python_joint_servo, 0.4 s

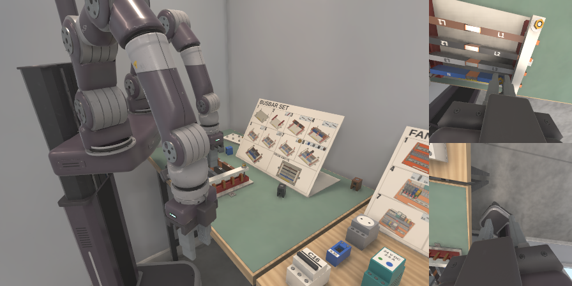R joints 45 11 49 96 0 25 -5, 294 -423 988, 0 0 -100, -64 -77 0, 36. L joints -37 25 34 103 -3 19 70, 333 -14 966, 0 2 -100, 50 -86 -1, 12. Torso joints 814. Base. Camera 341 -788 1361, 1 93 -38, 100 -3 -6
right.servo_j([0.785, 0.190, 0.851, 1.667, -0.001, 0.434, -0.089])
right.gripper.move(0.036)
left.servo_j([-0.649, 0.434, 0.588, 1.793, -0.055, 0.334, 1.227])
left.gripper.move(0.012)
torso.move(0.814)
base.move(0.000, 0.000, 0.000)

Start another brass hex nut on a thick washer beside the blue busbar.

right.servo_j([0.784, 0.188, 0.852, 1.669, 0.001, 0.434, -0.088])
left.servo_j([-0.790, 0.524, 0.558, 1.684, -0.008, 0.381, 1.532])
left.gripper.move(0.000)
